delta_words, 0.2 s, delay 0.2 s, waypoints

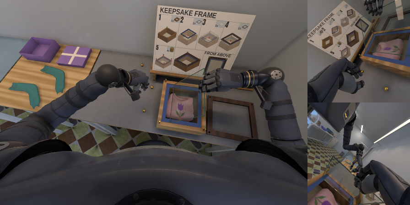R 204 446 255, -62 78 9, -78 -62 -3, 0, tips 15 40 124, 21 53 126, 4 52 125, -12 49 121, -27 48 108. L -58 514 297, 0 100 0, -71 0 -71, 12, tips 15 -33 125, 21 -60 126, 4 -60 125, -13 -61 121, -27 -63 109. Base. Head 0 66. Camera 1468, 0 91 41, 100 0 0

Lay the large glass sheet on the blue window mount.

R right 23 down 18 near 4 tipleft 4t502523489i498479489m500499499r500498499l501500500 L up 1 open 1t499500500i500500500m500500500r500500500l500500500 B500500501 E501500
